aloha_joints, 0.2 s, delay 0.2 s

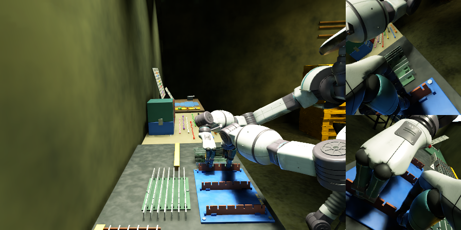R joints 73 32 -49 91 84 -75 -48, 722 -48 48, 3 6 -100, 0 100 6, 0, tips 21 49 152, 25 66 154, 9 56 79. L joints 90 38 -82 106 90 -50 -32, 623 -46 45, 3 -9 -100, 1 100 -9, 0, tips 21 -50 153, 25 -68 155, 9 -56 79. Torso joints 480. Base. Camera 869 1078 558, 3 -98 -20, -100 -3 -4
[1.573, 0.667, -1.423, 1.844, 1.575, -0.880, -0.556, 0.00, 0.021, -0.050, 0.153, 0.025, -0.068, 0.155, 0.009, -0.056, 0.079, 1.272, 0.567, -0.860, 1.595, 1.474, -1.317, -0.840, 0.00, 0.021, 0.049, 0.152, 0.025, 0.066, 0.154, 0.009, 0.056, 0.079, 0.480, 0.000, 0.000, 0.000]

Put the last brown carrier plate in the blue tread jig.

[1.567, 0.657, -1.422, 1.819, 1.600, -0.894, -0.574, 0.00, 0.026, -0.084, 0.136, 0.032, -0.033, 0.136, 0.009, -0.056, 0.079, 1.270, 0.557, -0.864, 1.567, 1.486, -1.327, -0.850, 0.00, 0.027, 0.082, 0.136, 0.032, 0.033, 0.136, 0.009, 0.056, 0.079, 0.480, 0.000, 0.000, 0.000]
